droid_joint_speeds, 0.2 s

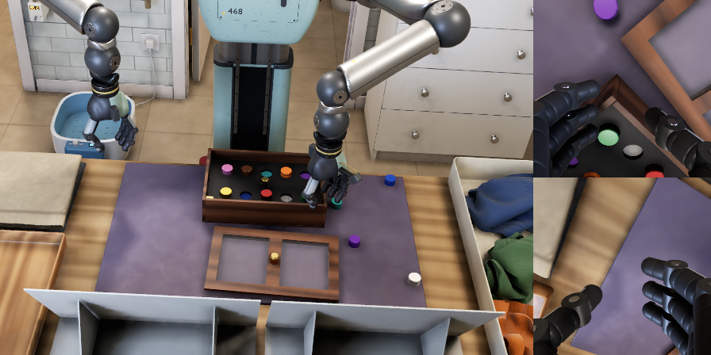R joints 119 69 -122 129 -80 5 28, 397 -338 184, 0 0 -100, -50 87 0, 35, tips 0 -27 145, 23 26 147, 0 26 147, -23 25 147. L joints 101 32 -116 107 -70 5 -65, 486 166 115, -3 2 -100, 66 -75 -4, 40, tips 0 30 145, 23 -28 147, 0 -28 146, -23 -28 147. Torso joints 767. Base. Camera 1822 -46 1314, -76 4 -65, 1 100 6

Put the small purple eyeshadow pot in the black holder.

[0.02, 0.01, 0.01, 0.01, -0.01, 0.02, 0.00, 0.72, 0.000, 0.000, 0.000, 0.000, 0.000, 0.000, 0.000, 0.000, 0.000, 0.000, 0.000, 0.000, -0.08, 0.10, -0.28, -0.68, 0.20, 0.16, -0.22, 0.68, 0.000, 0.000, 0.000, 0.000, 0.000, 0.000, 0.000, 0.000, 0.000, 0.000, 0.000, 0.000, -0.006, 0.000, 0.000, 0.00]
